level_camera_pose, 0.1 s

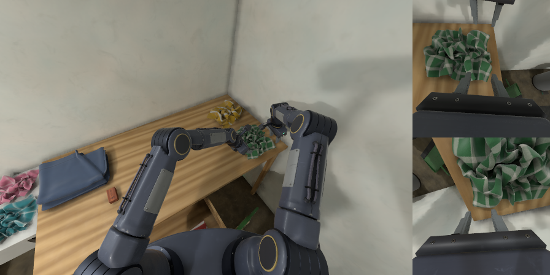R 395 709 605, 22 97 8, -34 0 94, 46. L 226 709 530, 60 75 26, 40 0 -92, 46. Base. Head -6 49. Camera 1595, 0 76 65, 100 0 0
R599677401522597508466500594046 L556677382560575526540500408046 B500500500 E500500

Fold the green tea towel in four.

R600679403523597510460500592046 L561679384562574528541500409046
